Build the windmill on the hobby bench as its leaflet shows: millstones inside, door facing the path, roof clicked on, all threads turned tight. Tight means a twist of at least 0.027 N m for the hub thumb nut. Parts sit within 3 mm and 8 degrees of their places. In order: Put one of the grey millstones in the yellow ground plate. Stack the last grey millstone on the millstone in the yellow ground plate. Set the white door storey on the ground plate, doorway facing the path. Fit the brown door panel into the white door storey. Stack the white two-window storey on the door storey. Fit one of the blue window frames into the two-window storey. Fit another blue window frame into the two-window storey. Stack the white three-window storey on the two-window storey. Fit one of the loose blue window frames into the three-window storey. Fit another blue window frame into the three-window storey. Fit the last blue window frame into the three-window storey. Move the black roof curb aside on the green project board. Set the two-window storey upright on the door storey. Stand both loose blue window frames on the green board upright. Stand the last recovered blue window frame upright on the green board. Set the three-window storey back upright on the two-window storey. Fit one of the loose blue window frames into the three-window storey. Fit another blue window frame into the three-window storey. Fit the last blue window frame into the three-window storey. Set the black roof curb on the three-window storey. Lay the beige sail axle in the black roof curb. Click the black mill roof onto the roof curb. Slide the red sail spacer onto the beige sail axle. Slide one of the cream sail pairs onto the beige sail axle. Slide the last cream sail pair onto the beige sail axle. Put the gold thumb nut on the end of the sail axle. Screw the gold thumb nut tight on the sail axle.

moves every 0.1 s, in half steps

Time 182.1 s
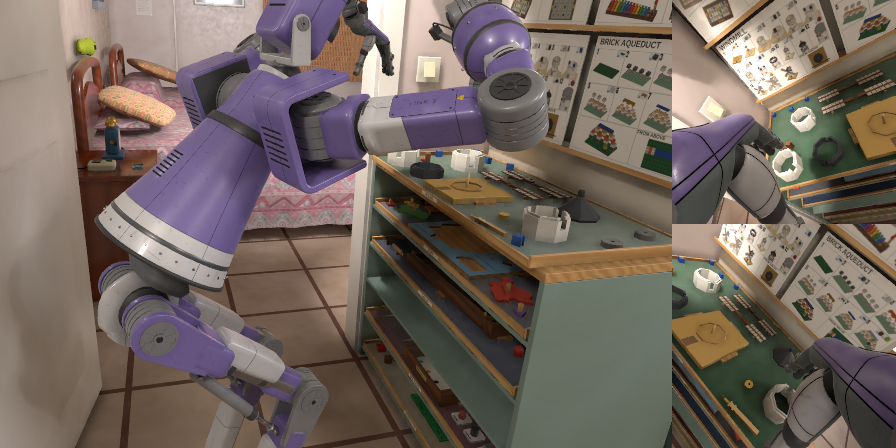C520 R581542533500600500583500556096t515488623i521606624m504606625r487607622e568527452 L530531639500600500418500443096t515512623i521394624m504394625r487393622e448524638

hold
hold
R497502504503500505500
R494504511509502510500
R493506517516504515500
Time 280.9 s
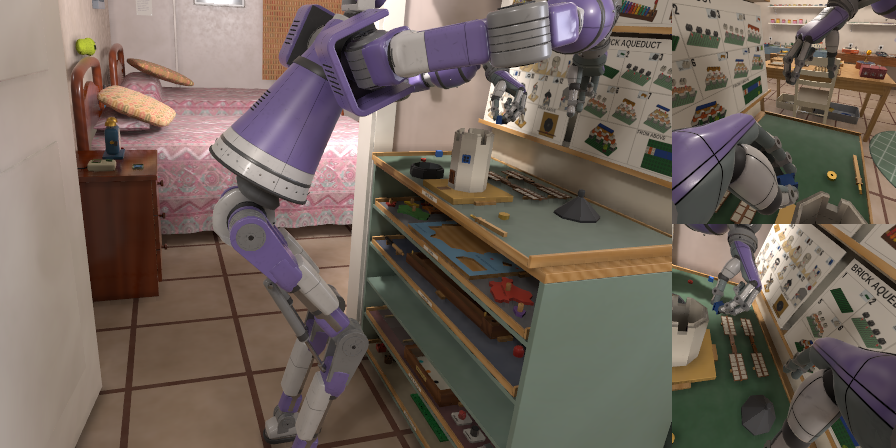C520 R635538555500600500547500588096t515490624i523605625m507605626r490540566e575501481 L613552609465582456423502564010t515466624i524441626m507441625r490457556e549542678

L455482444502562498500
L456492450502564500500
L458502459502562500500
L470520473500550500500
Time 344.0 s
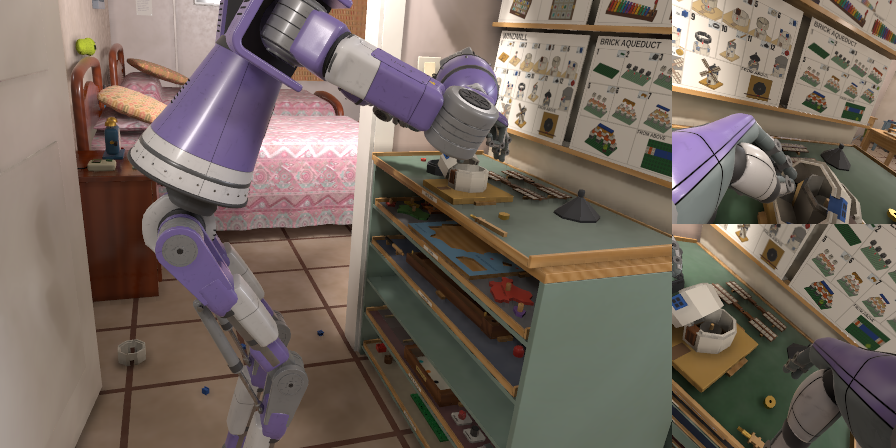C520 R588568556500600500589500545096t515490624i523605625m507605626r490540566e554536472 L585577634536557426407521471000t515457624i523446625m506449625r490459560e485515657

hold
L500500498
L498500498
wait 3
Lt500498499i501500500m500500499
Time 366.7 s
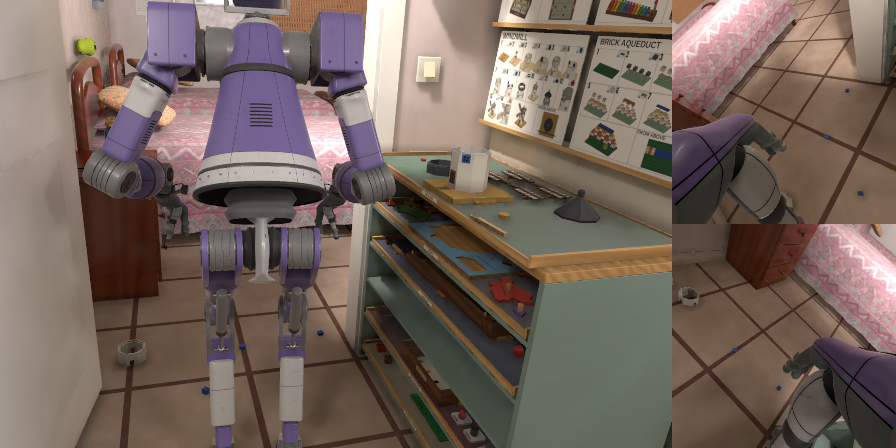C520 R503662663509598485451518585096t515490624i523605625m507605626r490540566e530594581 L387662643497598483483482403096t515511623i523400626m506395626r490459566e376589557

R500542502e506540503 L500542500e498540502
R500540500e506538503 L500540500e498540502
R500542500e506538501 L500540502e498540502
R500542500e506538503 L500542502e498538502
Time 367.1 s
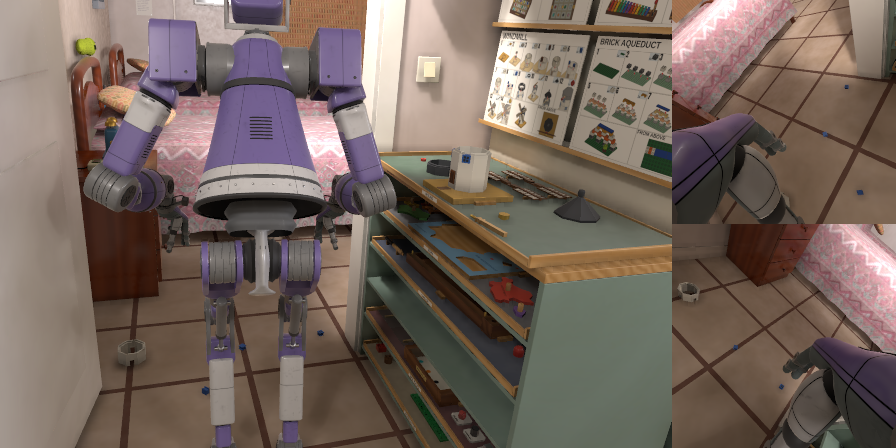C520 R503671663509598484451518585096t515490624i523605625m507605626r490540566e531602581 L387671643497598483483482403096t515511623i523400626m506395626r490459566e375598557

R500544500e506538503 L500544500e498538502
R500542502e506538503 L500544500e498538502
R500544502e504538503 L500544500e498538502
R500542500e504538503 L500542500e498538502
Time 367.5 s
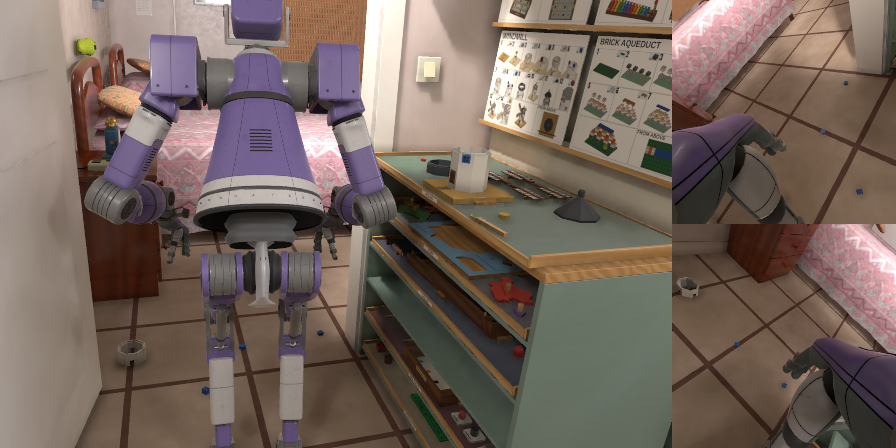C520 R503680663509598485451518585096t515490624i523605625m507605626r490540566e532610582 L387680643497598483483482403096t515511623i523400626m506395626r490459566e375606557

R500542498e504538501 L500542500e498540502
R500542500e504538503 L500542502e498540502
R500544500e504538503 L500544502e498540502
R500548500e503540505 L500548500e500540502
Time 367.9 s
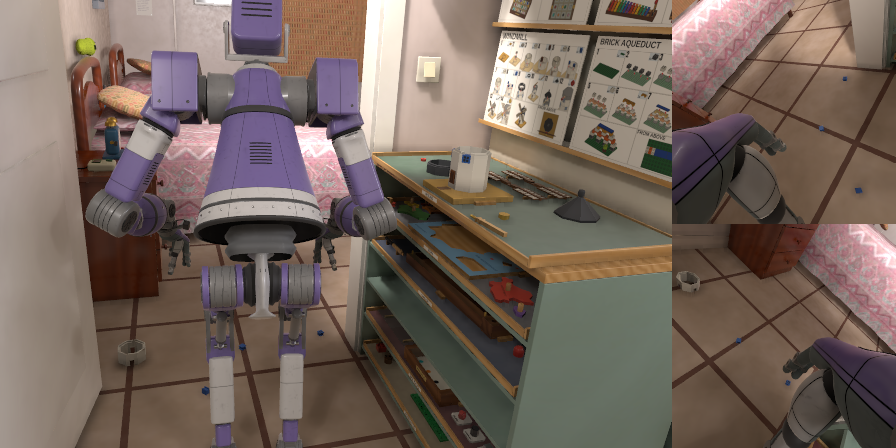C520 R503689663509598485451518585096t515490624i523605625m507605626r490540566e533618582 L387689643497598483483482403096t515511623i523400626m506395626r490459566e374614558

R500544502e503538505 L500544500e498538502
R500542500e504538503 L500542500e498538502
R500540500e506538503 L500540500e498538502
R500542500e506538503 L500542500e498540500
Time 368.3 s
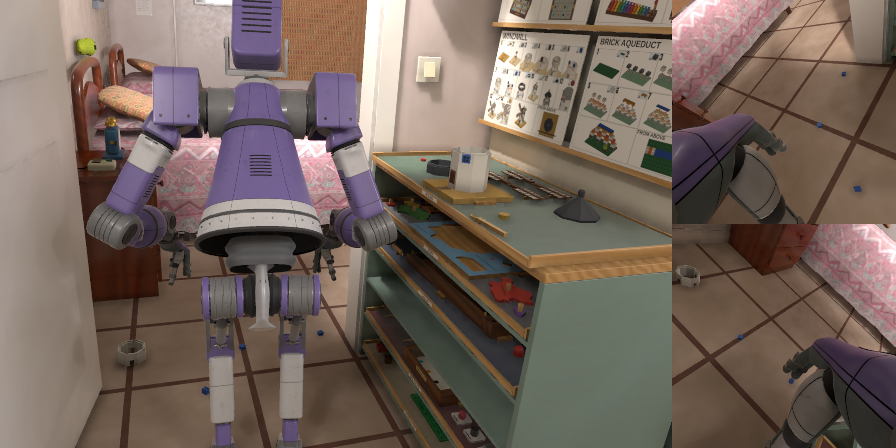C520 R503697663509598484451518585096t515490624i523605625m507605626r490540566e534626583 L387697643497598483483482403096t515511623i523400626m506395626r490459566e374622558

R500542500e506538503 L500542500e498540502
R500544500e504540503 L500544500e498540502
R500544500e504540503 L500544500e496540501
R500542502e504540503 L500542500e496540501
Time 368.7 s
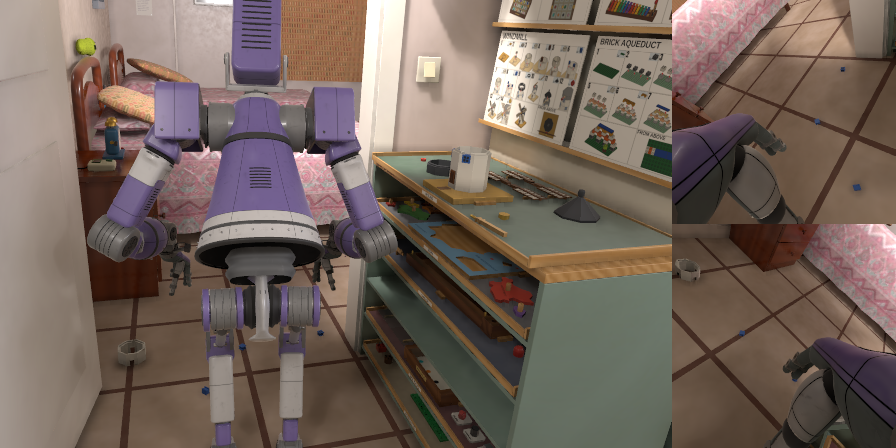C520 R503707663509598485451518585096t515490624i523605625m507605626r490540566e535634583 L387707643497598483483482403096t515511623i523400626m506395626r490459566e373630558

R500544500e506540503 L500544500e498542502
R500546500e506542503 L500546500e498542502
R500546500e506542503 L500546500e496542501
R500544500e506542503 L500544500e496542501
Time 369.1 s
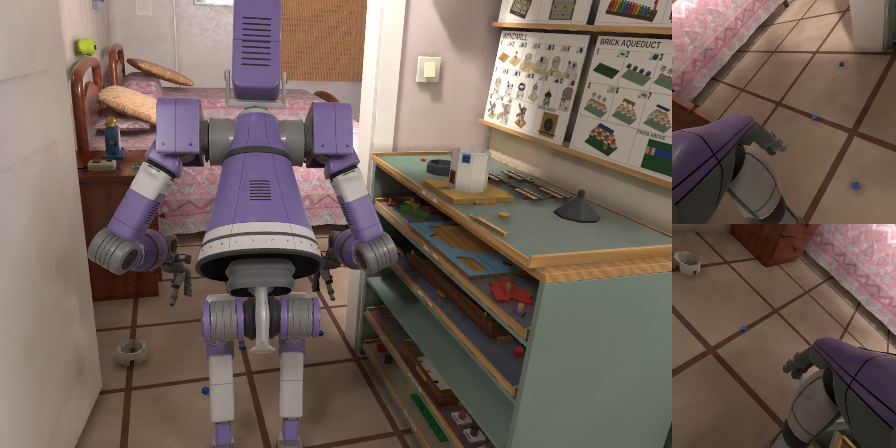C520 R503717663509598485451518585096t515490624i523605625m507605626r490540566e536643584 L387716643497598483483482403096t515511623i523400626m506395626r490459566e373639559

R502542500e506540503 L500542500e496542501
R502542500e506540503 L500542500e496542501
R500542502e506540503 L498542502e496542501
R500544502e506542503 L498544502e496542501
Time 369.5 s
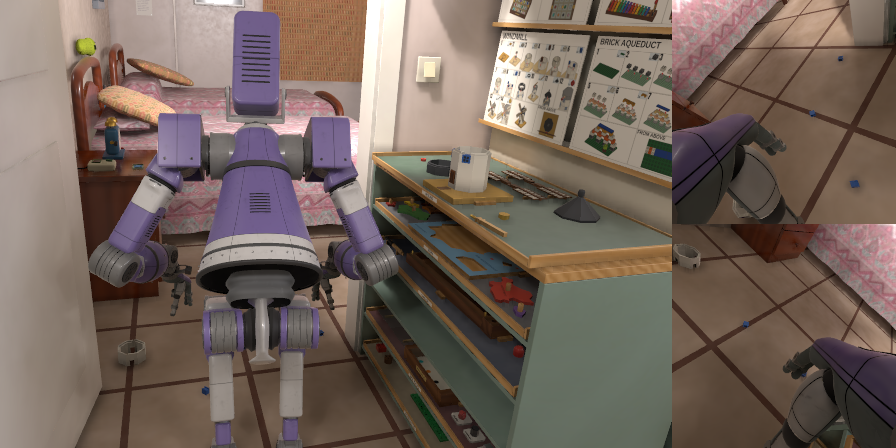C520 R503725663509598485451518585096t515490624i523605625m507605626r490540566e537651585 L387725643497598483483482403096t515511623i523400626m506395626r490459566e372648559

R500542500e506540503 L500542500e496540501
R500540500e508538503 L500542500e496540501
R500540502e508538503 L500540502e496540501
R500542502e508538503 L500540502e496538501
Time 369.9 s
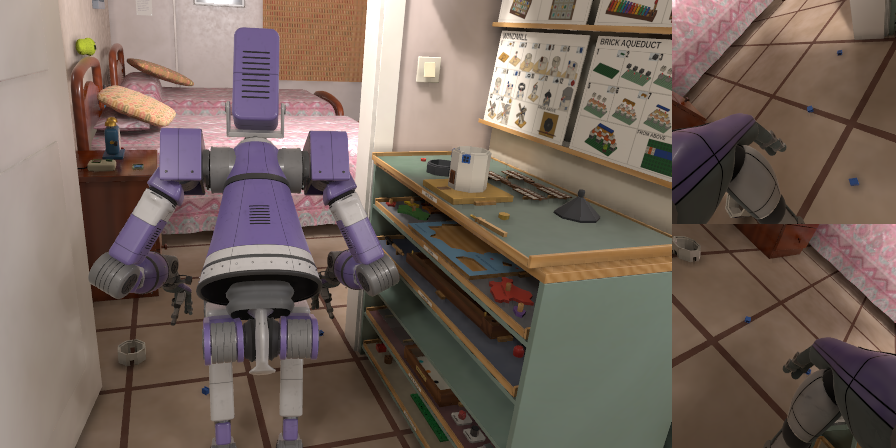C520 R503734664509598485451518585096t515490624i523605625m507605626r490540566e538660585 L387734643497598483483482403096t515511623i523400626m506395626r490459566e371656560

R500540502e508536503 L502540500e496538501
R500534500e508532501 L500534500e494534501
R500530500502500500500e508530501 L500530500502500500500e494532499
R500524500e508522501 L500522502e496524499
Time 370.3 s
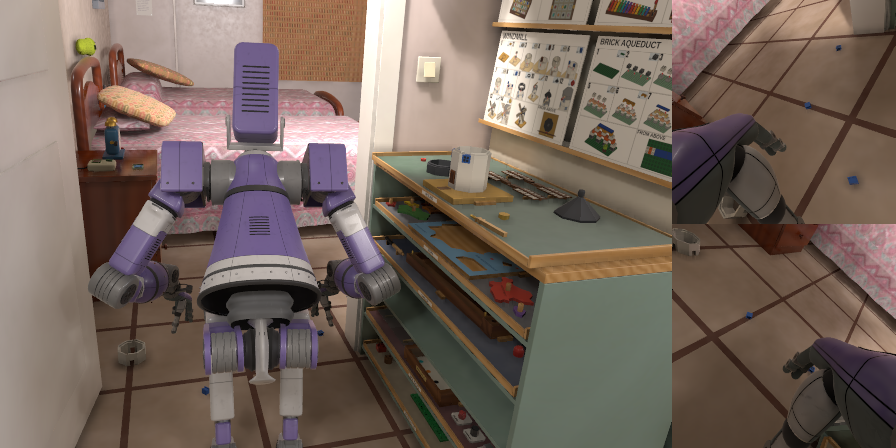C520 R503741664509599486451517585096t515490624i523605625m507605626r490540566e540667586 L387741643497599484483483403096t515511623i523400626m506395626r490459566e370664560

R500516500e508512503 L500516502e496514501
R500508500e505504505 L500510500
hold
hold
hold
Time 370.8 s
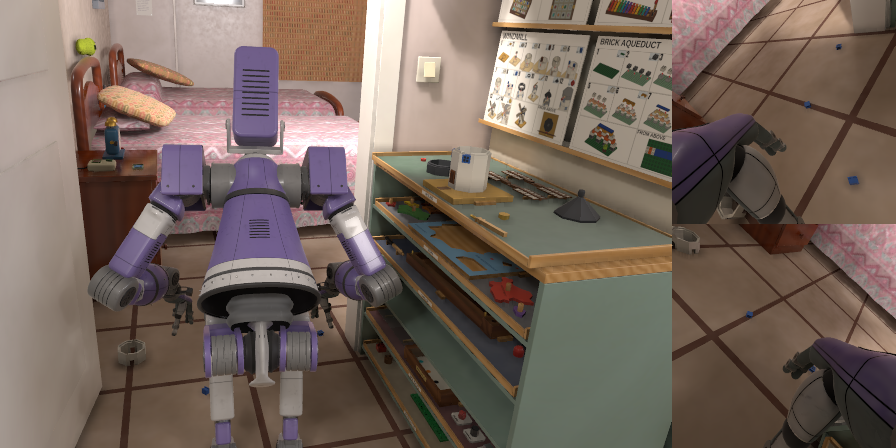C520 R503742664509599486451517585096t515490624i523605625m507605626r490540566e541668586 L387742644496599484483483403096t515511623i523400626m506395626r490459566e369665560

R500506500e505502505 L500504500
R500518500e516506513 L500516500e491510505
R500532500e523514518 L500532500e487520508
R500538500e523520520 L498540500e489526508
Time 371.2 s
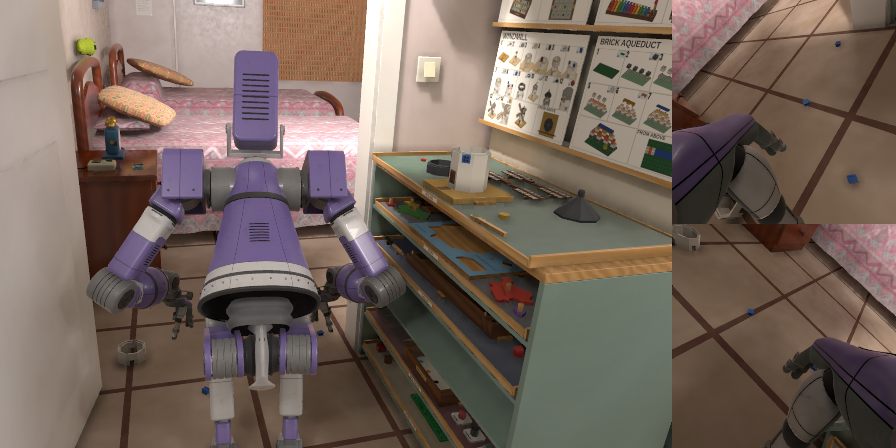C520 R503747664509599485451517585096t515490624i523605625m507605626r490540566e544670589 L387747644496599483483483403096t515511623i523400626m506395626r490459566e368667561

R500534500e519518517 L500534500e493524507
R500522500e514508514 L500522500e493512505
Re509500510
hold
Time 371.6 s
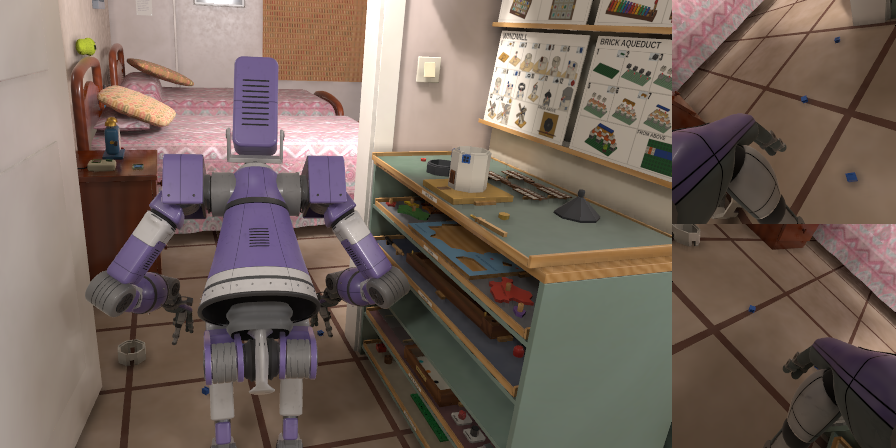C520 R503751664509599486451517585096t515490624i523605625m507605626r490540566e547672591 L387751644496599484483483403096t515511623i523400626m506395626r490459566e367671562

hold
R500502500
Lt500498501i500496499
L506512499502502500500t500491501i500502499m500505500
L514530500502508498500t500486501i500508500m500511500
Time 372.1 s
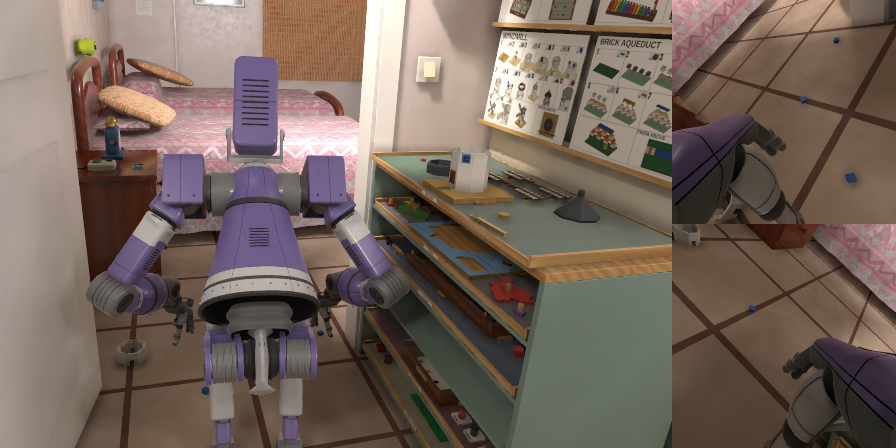C520 R503751664509599486451517585096t515490624i523605625m507605626r490540566e547672591 L388752643496599484481484403092t515507624i523401626m506398626r490459566e367671562

L520548499505512497500i501510500m500511500
L524556500507514497500i501510500m500511500
L529562499509516497500i500510500m500511500
L528562501509516497500t500499498i500510500m500512500
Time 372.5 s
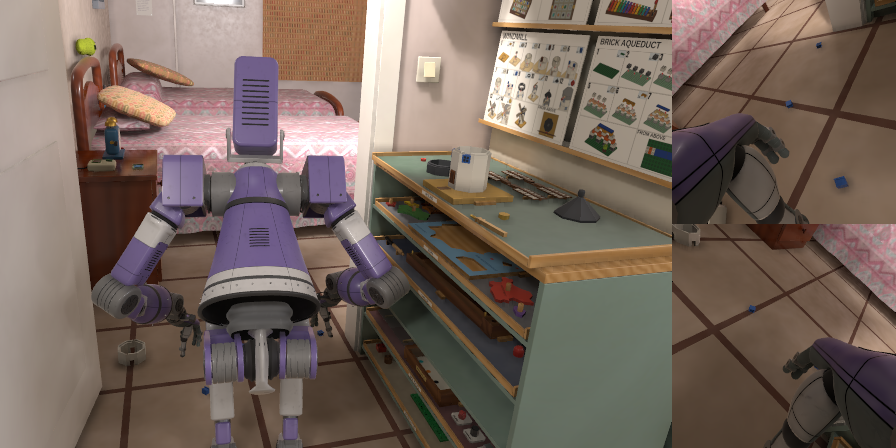C520 R503751664509599486451517585096t515490624i523605625m507605626r490540566e547672591 L393764644497599489471489405067t515496625i524414626m506413626r490459566e369674565

L526560500507516497500t500493499i500510499m500512499
L529562499507516495500t500490500i500511500m500512500
L529562499509516495500t500489500i500511500m500511500
L527560498509516497500t500489500i500505500m500505500
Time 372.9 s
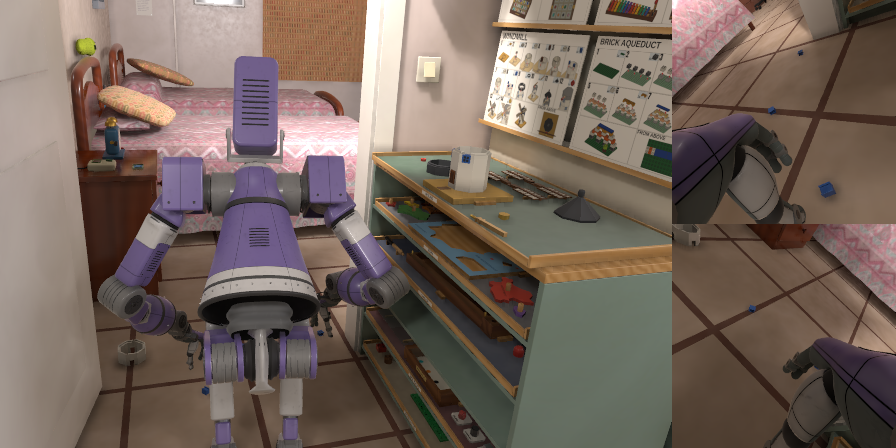C520 R503751664509599486451517585096t515490624i523605625m507605626r490540566e547672591 L399777644499600495460495409043t515485625i524427626m506427626r490459566e369678572

L526560500507516497500t500490500i500504500m500504500
L526558500507514497500t500499499i500503499m500503499
L520550499507512497500t501496499i500506499m500505499r500500498
L514540498t500498500i500501500m500501500r500501500
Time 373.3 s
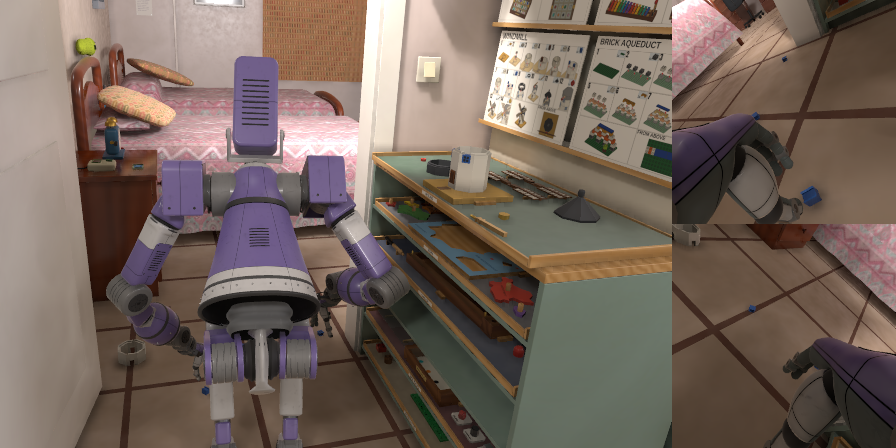C520 R503751664509599486451517585096t515490624i523605625m507605626r490540566e547672591 L404789644500600500451500413032t515479624i524432625m506431625r490459565e370682583

L508536501502504498500t500495500i500501500m500501500
L504536499t500500501i500497501m500498501r500500501
L500526500t500499500
L500512500
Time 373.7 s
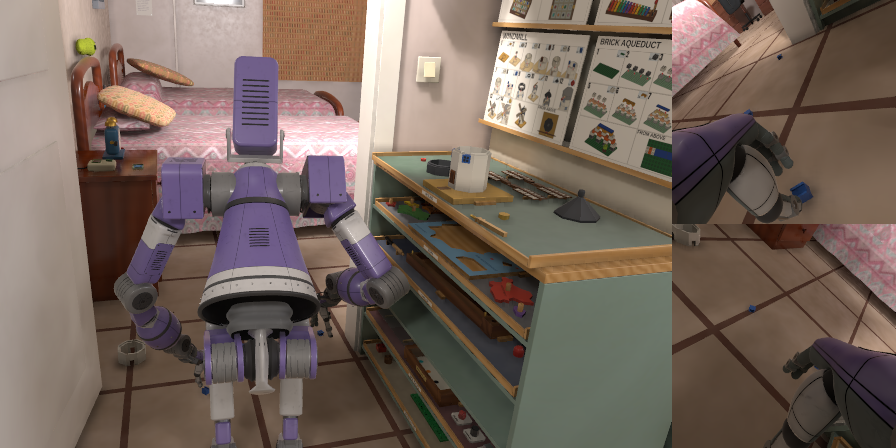C520 R503751664509599486451517585096t515490624i523605625m507605626r490540566e547672591 L405795644500600501450501414032t515477624i524430626m506430625r490460566e372684590

hold
hold
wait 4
L498500498
hold
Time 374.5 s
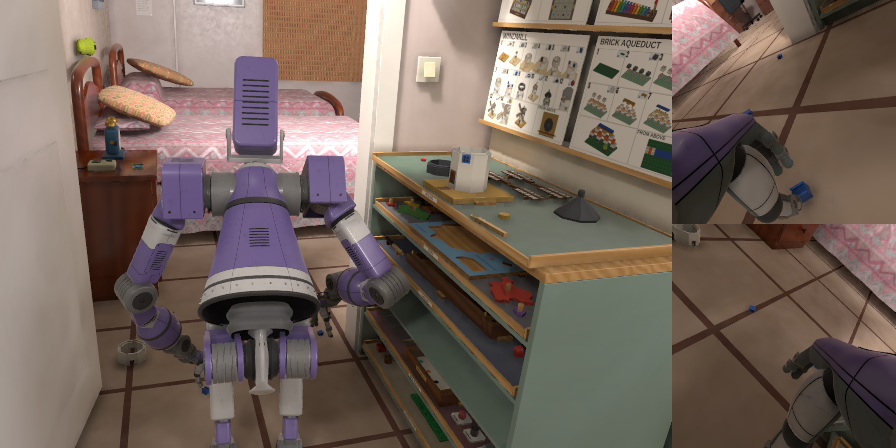C520 R503751664509599486451517585096t515490624i523605625m507605626r490540566e547672591 L404795644500600500450500413031t515476624i524429626m506430626r490460566e372684590

hold
L502504500i500502500m500501500
L502514502t500498500
L501526504498502502500t500494499i500504499m500504499r500500499
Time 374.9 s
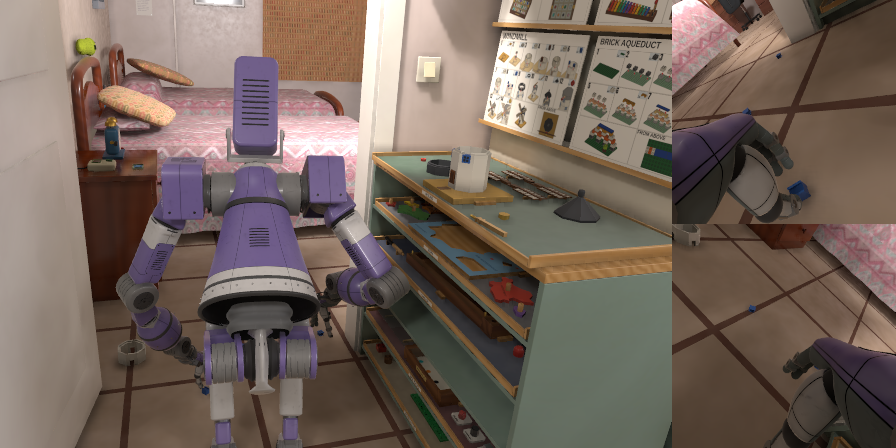C520 R503751664509599486451517585096t515490624i523605625m507605626r490540566e547672591 L405797644500600500450500414029t515475624i524431626m506431626r490460566e372684592

L499534504t500499500i500502500m500501500r500501500
L500536500t500496499i500504499m500503499r500500499
L500530500t500501500i500500501m501500500r500500501
L500522500t500501501i500499500m500501500
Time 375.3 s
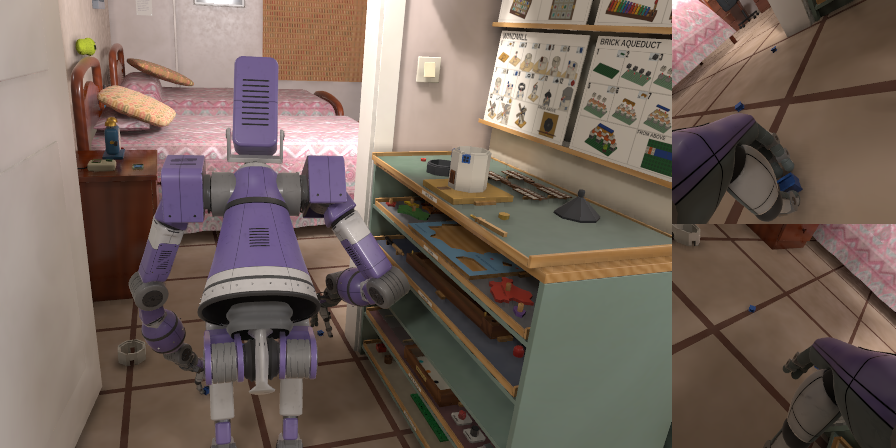C520 R503751664509599486451517585096t515490624i523605625m507605626r490540566e547672591 L405804644500600499449499414024t515472624i524434626m507433625r490460566e377687600

L500512500m500499500
hold
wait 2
L498500500t500493500i500505500m500504501
hold
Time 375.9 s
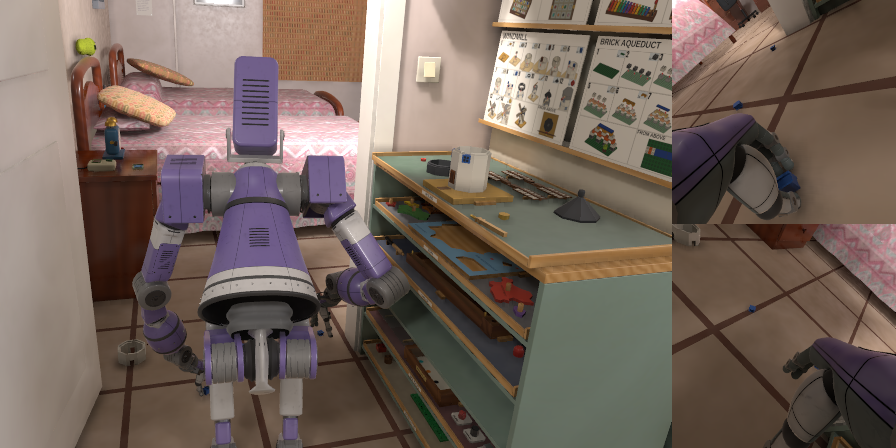C520 R503751664509599486451517585096t515490624i523605625m507605626r490540566e547672591 L405805644500600499449499414025t515473625i524433625m506433625r490460566e379687602

L498500502502502500500i500505500m500505500
Lt500494500i500505500m500506500
Lt500495500i500505500m500506500
Lt500494500i500506500m500505500
